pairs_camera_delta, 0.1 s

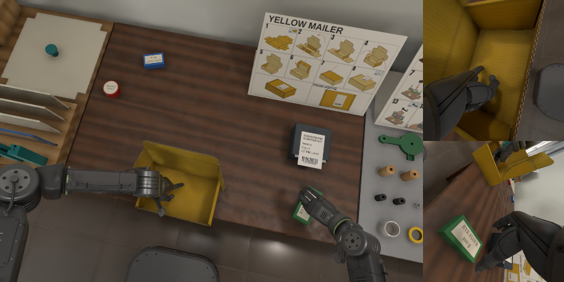R 312 190 936, 23 -14 96, -86 -48 14, 78, tips 13 -7 104, 18 82 106, 3 85 105, -10 86 102, -23 85 87. L -170 187 1009, -39 58 71, -64 38 -66, 0, tips 36 -67 75, 23 -125 75, 4 -30 61, -8 -28 55, -17 -29 51. Base. Camera 1830, 0 -29 -96

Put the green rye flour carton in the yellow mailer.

R: position x=+1 y=+6 z=+19 rotation rx=+0.0 ry=-0.2 rz=-0.5 grip=+1 thumb thumb_x=+0 thumb_y=-1 thumb_z=-1 index index_x=+0 index_y=+3 index_z=-1 middle middle_x=-1 middle_y=+0 middle_z=+1 ring ring_x=+0 ring_y=+0 ring_z=+0 little little_x=-1 little_y=+0 little_z=+0 | L: position x=-5 y=+4 z=+5 rotation rx=-1.7 ry=-2.6 rz=+0.8 index index_x=-2 index_y=+12 index_z=+14 middle middle_x=+0 middle_y=+0 middle_z=+0 ring ring_x=+0 ring_y=+0 ring_z=+1 little little_x=+0 little_y=+0 little_z=+0 | base forward=+0 left=+0 turn_left=+0.0
